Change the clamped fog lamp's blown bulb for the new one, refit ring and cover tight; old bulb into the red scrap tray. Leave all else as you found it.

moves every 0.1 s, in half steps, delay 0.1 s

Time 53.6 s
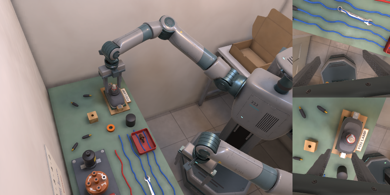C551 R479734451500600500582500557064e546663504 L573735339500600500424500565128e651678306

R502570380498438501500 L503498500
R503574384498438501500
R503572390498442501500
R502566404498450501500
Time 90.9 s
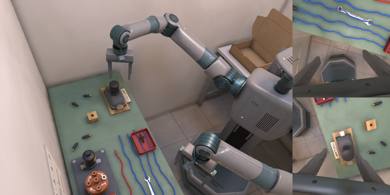C551 R489715457500600499400500499085e552664514 L573735339500600500424500565128e651679306

hold
hold
hold
hold
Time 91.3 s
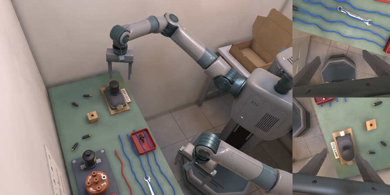C551 R489715458500600499400500499085e552665514 L573735339500600500424500565128e651679306

done
